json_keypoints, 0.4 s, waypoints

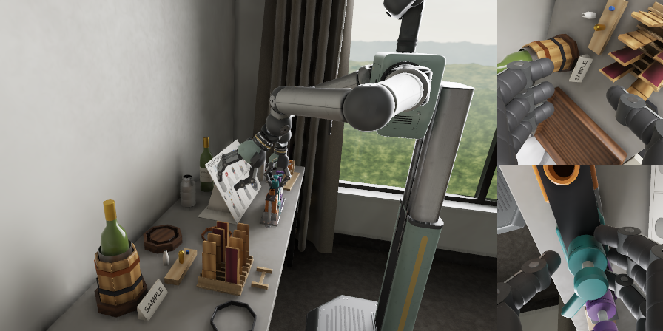R 480 -93 933, 5 -2 -100, 98 -17 5, 43, tips 0 -27 145, 23 21 145, 0 33 147, -23 21 146. L 565 381 1132, 59 18 -79, -73 -30 -61, 48, tips 0 34 145, 23 -32 147, 0 -32 147, -23 -32 147. Base. Camera 299 1258 1533, 21 -91 -36, -97 -24 3
{"right": {"points": [474.1, -90.4, 1052.5, 449.0, -87.6, 931.1, 510.7, -98.3, 934.3], "thumb": [0.0, -27.2, 144.8], "index": [23.0, 21.2, 145.4], "middle": [0.0, 33.1, 147.0], "ring": [-23.0, 21.3, 145.7]}, "left": {"points": [494.1, 360.3, 1226.4, 540.1, 371.3, 1111.0, 589.6, 391.3, 1152.5], "thumb": [0.0, 33.8, 145.1], "index": [23.0, -31.7, 146.6], "middle": [0.0, -31.6, 146.7], "ring": [-23.0, -32.0, 146.8]}, "base": [0.0, 0.0, 0.000]}

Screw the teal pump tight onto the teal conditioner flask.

{"right": {"points": [476.8, -90.4, 1065.9, 450.4, -87.4, 944.4, 514.8, -98.5, 947.8], "thumb": [0.0, -31.3, 144.7], "index": [23.0, 29.0, 146.3], "middle": [0.0, 32.7, 146.9], "ring": [-23.0, 28.0, 146.5]}, "left": {"points": [494.0, 360.5, 1225.9, 540.1, 371.7, 1110.7, 589.6, 391.5, 1152.2], "thumb": [0.0, 33.9, 145.1], "middle": [0.0, -31.7, 146.7], "ring": [-23.0, -31.3, 146.7]}, "base": [0.7, 0.0, 0.000]}
